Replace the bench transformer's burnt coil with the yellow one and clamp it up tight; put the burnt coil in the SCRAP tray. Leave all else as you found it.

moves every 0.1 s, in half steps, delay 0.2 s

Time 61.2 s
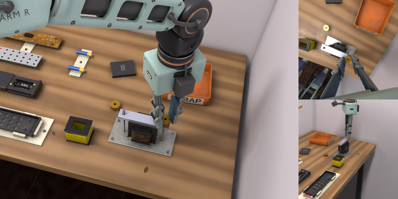C552 R517650363501600500578499563022e455547310

R497500499499390503500
R497500499499390503500
R497500499499390503500
R497500499499388503500
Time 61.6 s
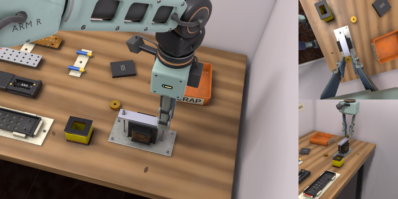C552 R517650363501600500514499599022e458546307

R497500499499388503500
R497500497499390503500
R497500497499388503500
R497500497499390503500
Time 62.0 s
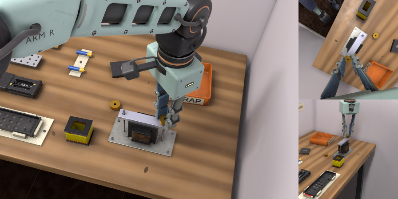C552 R517650363501600501428500569022e463546303

R499500496499390503500
R499500496499388503500
R499500496499388503500
R499500498499390503500
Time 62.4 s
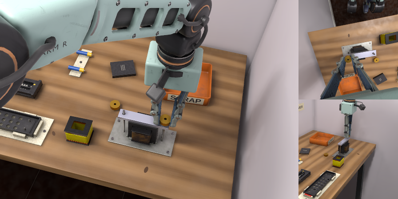C552 R517650363501600501400501492022e467546299

R499500498499388503500
R499500498501388502500
R499500498501390502500
R499500498500390500500
